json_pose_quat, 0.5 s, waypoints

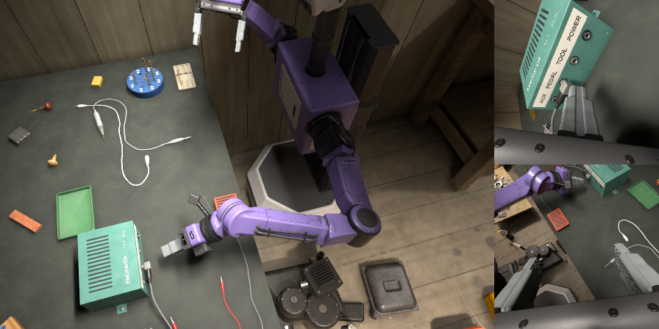R 386 86 370, 32 58 -75, 91 -41 7, 94. L 621 462 67, 88 0 -48, -46 -27 -84, 0. Base. Camera 515 812 981, -15 -51 -85, -96 26 1
{"right": {"position": [0.386, 0.086, 0.370], "rotation": [0.166, -0.778, -0.518, -0.314], "gripper": 0.094}, "left": {"position": [0.621, 0.462, 0.067], "rotation": [0.307, -0.687, 0.519, -0.405], "gripper": 0.000}, "base": [0.000, 0.000, 0.000]}

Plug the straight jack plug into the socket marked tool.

{"right": {"position": [0.387, 0.085, 0.370]}, "left": {"position": [0.593, 0.388, 0.096], "rotation": [0.079, -0.895, 0.243, -0.367]}}
